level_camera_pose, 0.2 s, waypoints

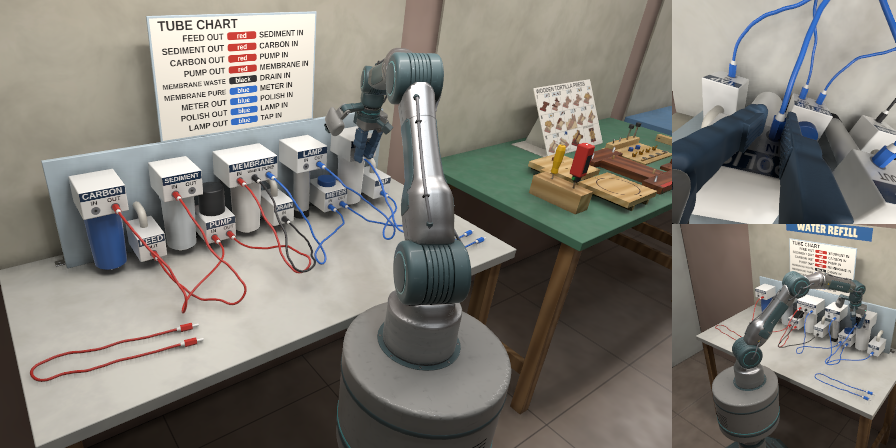R 106 590 1488, -10 99 13, -82 -1 -58, 21. Base. Camera 796, 3 49 87, 100 -6 0
R527648622490599513418499442021 B500500500

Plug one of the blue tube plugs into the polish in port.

R527645621490599513418499442027
